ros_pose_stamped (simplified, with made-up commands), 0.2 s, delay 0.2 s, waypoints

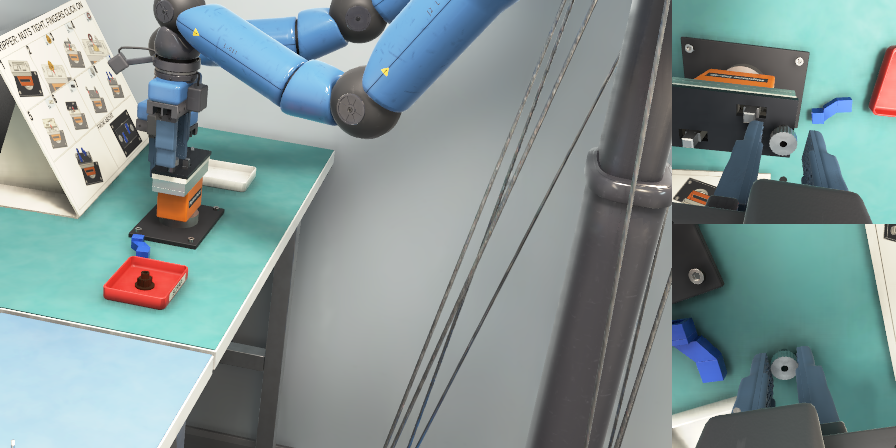R 635 -151 887, 0 0 -100, 99 -14 0, 22. L 560 54 1000, 0 0 -100, 8 100 0, 35. Base. Camera 120 1462 1541, 11 -91 -39, -98 -17 12
right_pose: {position: {x: 0.6353, y: -0.1512, z: 0.8869}, orientation: {x: 0.755, y: 0.656, z: -0.001, w: 0.001}}
right_gripper: {position: 0.0221}
left_pose: {position: {x: 0.5596, y: 0.0541, z: 0.9999}, orientation: {x: -0.039, y: -0.999, z: 0.000, w: 0.001}}
left_gripper: {position: 0.0345}
base: {forward: 0.0000, left: 0.0000, turn_left: 0.000}

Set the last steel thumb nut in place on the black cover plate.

right_pose: {position: {x: 0.6356, y: -0.1512, z: 0.8895}, orientation: {x: 0.755, y: 0.656, z: -0.001, w: 0.001}}
right_gripper: {position: 0.0000}
left_pose: {position: {x: 0.5603, y: 0.0541, z: 1.0039}, orientation: {x: -0.038, y: -0.999, z: -0.001, w: 0.002}}
base: {forward: -0.0002, left: 0.0003, turn_left: 0.000}
